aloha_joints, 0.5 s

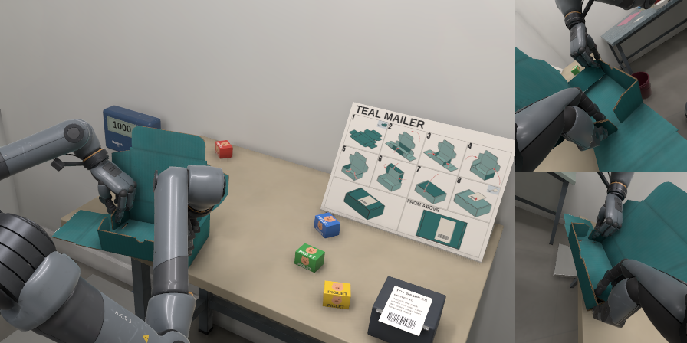R joints 21 31 -16 114 52 -88 -17, 538 -154 59, -4 -6 -100, 56 82 -8, 7, tips 13 28 123, 25 58 122, 6 44 73, -13 41 64. L joints 37 32 -29 93 75 -79 -40, 575 69 35, -4 -6 -100, -15 99 -5, 0, tips 14 -38 122, 24 -49 124, 6 -46 62, -14 -43 56. Torso joints 623. Base. Camera -274 -766 801, 78 42 -48, 49 -87 5
[0.644, 0.551, -0.505, 1.618, 1.308, -1.378, -0.701, 0.00, 0.014, -0.038, 0.122, 0.024, -0.049, 0.124, 0.006, -0.046, 0.062, -0.014, -0.043, 0.056, 0.360, 0.543, -0.285, 1.985, 0.903, -1.540, -0.296, 0.07, 0.013, 0.028, 0.123, 0.025, 0.058, 0.122, 0.006, 0.044, 0.073, -0.013, 0.041, 0.064, 0.623, 0.000, 0.000, 0.000]

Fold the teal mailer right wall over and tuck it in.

[0.651, 0.538, -0.513, 1.560, 1.330, -1.388, -0.727, 0.00, 0.022, -0.072, 0.104, 0.021, -0.014, 0.100, 0.006, -0.045, 0.063, -0.013, -0.043, 0.056, 0.489, 0.551, -0.296, 1.791, 1.131, -1.569, -0.640, 0.00, 0.022, 0.066, 0.105, 0.023, 0.034, 0.110, 0.006, 0.044, 0.068, -0.013, 0.041, 0.059, 0.622, 0.000, 0.000, -0.001]
